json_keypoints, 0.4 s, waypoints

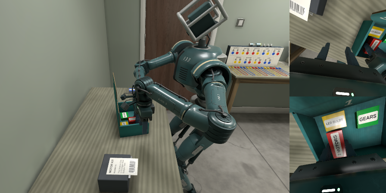R 394 150 55, 13 2 -99, 13 -99 0, 41. L 371 316 138, 0 0 -100, 14 -99 0, 50. Base. Camera 431 915 635, -9 -87 -49, -100 9 2
{"right": {"points": [378.7, 147.7, 173.8, 389.9, 179.9, 54.8, 397.8, 119.3, 54.8]}, "left": {"points": [370.2, 315.7, 258.4, 375.7, 281.0, 138.4, 365.6, 350.6, 138.4]}, "base": [0.0, 0.0, 0.000]}

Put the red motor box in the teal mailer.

{"right": {"points": [378.9, 145.8, 140.6, 389.0, 186.2, 21.8, 399.2, 110.8, 21.4]}, "left": {"points": [370.3, 316.0, 258.2, 375.8, 281.2, 138.2, 365.8, 350.8, 138.2]}, "base": [-0.2, 0.1, 0.000]}
